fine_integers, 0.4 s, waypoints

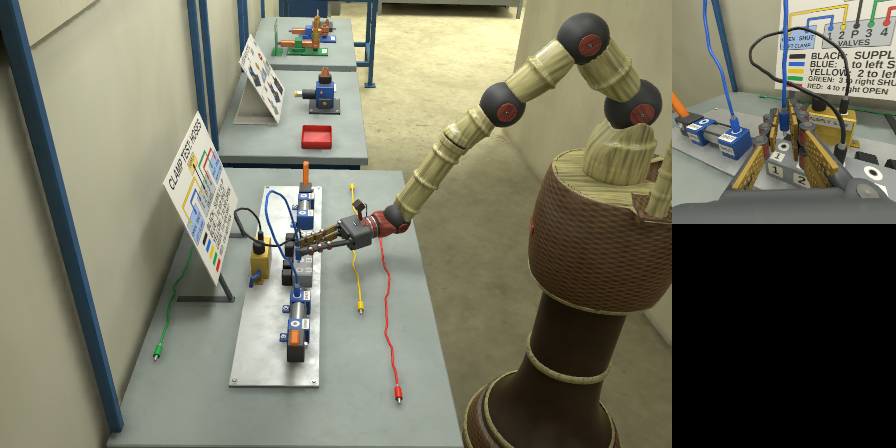R 806 240 971, 82 57 -8, 58 -82 1, 14. Base. Camera 520 1502 1880, 13 -83 -54, -98 -18 3
80601,23958,97063,-19575,-6297,-18057,1430,0,0,0

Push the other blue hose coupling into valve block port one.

80404,24084,95634,-19579,-6299,-18049,42,4,0,-1
